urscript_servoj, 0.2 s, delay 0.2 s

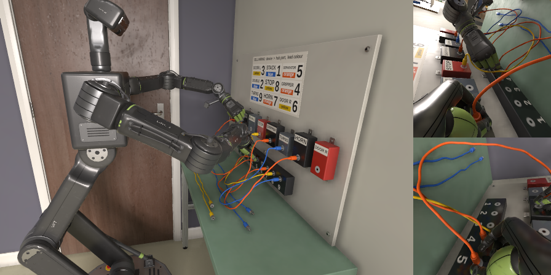R joints 63 21 -73 78 58 -38 -49, 623 7 110, 67 -1 -74, 1 100 -1, 11, tips 15 28 125, 15 65 125, 7 43 74, -10 40 66, -22 39 60. L joints 98 44 -106 77 126 -39 -87, 633 192 221, 57 0 -82, 2 100 1, 0, tips 18 -42 122, 18 -47 122, 7 -45 63, -10 -41 56, -21 -41 50. Torso joints 446. Base. Camera 175 -890 497, 24 93 -29, 97 -24 2
servoj([1.0947, 0.3744, -1.2683, 1.3580, 1.0102, -0.6578, -0.8569]) # right
rq_move(225) # right
set_thumb([0.015, 0.028, 0.125]) # right
set_index([0.015, 0.065, 0.125]) # right
set_middle([0.007, 0.043, 0.074]) # right
set_ring([-0.010, 0.040, 0.066]) # right
set_little([-0.022, 0.039, 0.060]) # right
servoj([1.7070, 0.7750, -1.8430, 1.3355, 2.1938, -0.6769, -1.5211]) # left
rq_move(255) # left
set_thumb([0.018, -0.042, 0.122]) # left
set_index([0.018, -0.047, 0.122]) # left
set_middle([0.007, -0.045, 0.063]) # left
set_ring([-0.010, -0.041, 0.056]) # left
set_little([-0.021, -0.041, 0.050]) # left
set_torso([0.446])
set_base([0.000, 0.000, 0.0000])

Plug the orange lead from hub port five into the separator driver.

servoj([1.0973, 0.3681, -1.2695, 1.3414, 1.0267, -0.6547, -0.8707]) # right
rq_move(226) # right
set_index([0.015, 0.066, 0.125]) # right
set_middle([0.006, 0.043, 0.074]) # right
set_ring([-0.010, 0.041, 0.065]) # right
set_little([-0.021, 0.039, 0.059]) # right
servoj([1.6994, 0.7347, -1.8327, 1.2481, 2.2291, -0.7050, -1.5543]) # left
set_thumb([0.019, -0.062, 0.113]) # left
set_index([0.022, -0.029, 0.113]) # left
set_ring([-0.010, -0.043, 0.055]) # left
set_little([-0.022, -0.042, 0.051]) # left
